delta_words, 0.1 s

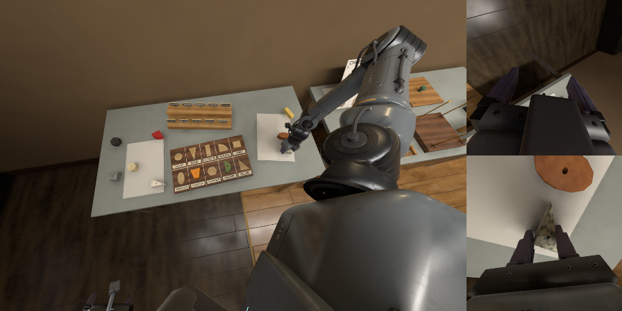R 309 834 362, 0 100 0, 90 0 44, 40. L -402 650 -255, -51 85 10, -82 -52 22, 94. Base. Head -60 69. Camera 865, 0 93 36, 100 0 0

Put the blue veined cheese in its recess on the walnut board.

R left 5 up 5 away 1 tipaway 0 close 4 B500500500
